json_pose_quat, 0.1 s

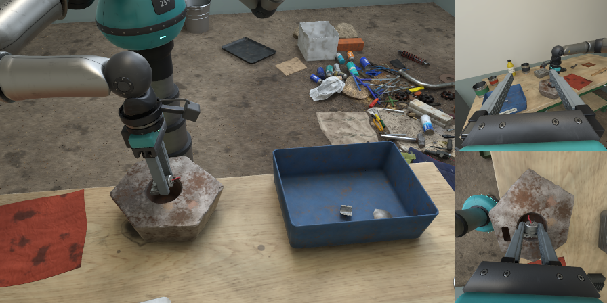R 365 -289 937, 9 6 -99, 58 -81 1, 26. L 345 57 1200, 43 -90 -7, -90 -43 0, 80. Camera 775 -570 1436, -50 56 -66, 76 65 -3
{"right": {"position": [0.365, -0.289, 0.937], "rotation": [0.013, -0.951, -0.305, -0.052], "gripper": 0.026}, "left": {"position": [0.345, 0.057, 1.200], "rotation": [0.363, 0.618, -0.392, 0.577], "gripper": 0.080}}

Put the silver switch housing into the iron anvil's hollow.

{"right": {"position": [0.362, -0.291, 0.931], "rotation": [0.013, -0.951, -0.304, -0.052], "gripper": 0.017}}
